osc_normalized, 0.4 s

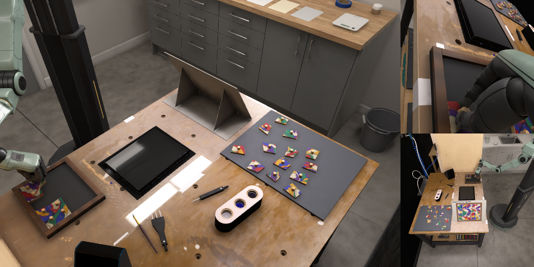R 598 306 42, 0 1 -100, -47 88 1, 0, tips 19 42 149, 21 71 150, 8 52 87, -13 48 77. Base. Camera 1179 1119 1027, -69 -20 -69, -27 96 0

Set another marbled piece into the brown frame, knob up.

[0.000, 0.001, 0.004, 0.000, 0.000, 0.000, 0.86, -0.002, -0.048, 0.000, -0.006, 0.053, 0.001, 0.000, 0.000, 0.000, 0.000, 0.000, 0.000, 0.000, 0.000, 0.000]
